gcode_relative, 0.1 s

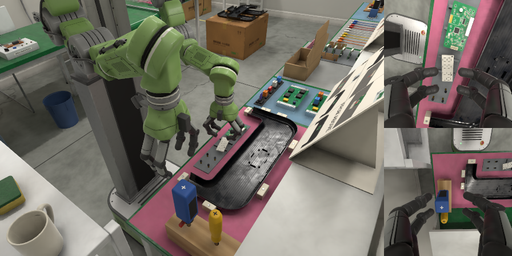R 497 -288 1058, 0 0 -100, -1 100 0, 60, tips 18 -38 147, 18 38 147, -18 38 147, -18 -38 147. L 416 47 839, 0 0 -100, 97 23 0, 33, tips 18 25 131, 18 -24 130, -18 -24 130, -18 24 130. Base. Camera 798 -567 1477, -50 58 -64, 79 61 -7

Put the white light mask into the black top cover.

T1 G91 G1 X0.0 Y0.0 Z0.0 A0.0 B0.0 C0.0 S60.2
T2 G91 G1 X0.1 Y0.1 Z-4.9 A0.0 B0.0 C0.0 S33.6
